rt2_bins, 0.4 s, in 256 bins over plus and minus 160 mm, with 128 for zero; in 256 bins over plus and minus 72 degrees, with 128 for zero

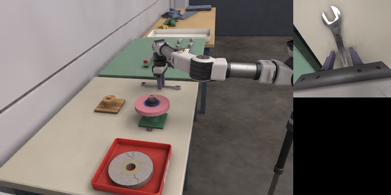R 785 -316 873, 0 1 -100, 25 97 1, 45. Base. Camera 699 854 1467, 13 -86 -50, -99 -11 -7

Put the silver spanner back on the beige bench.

0 128 128 152 128 128 128 150 128 128 128
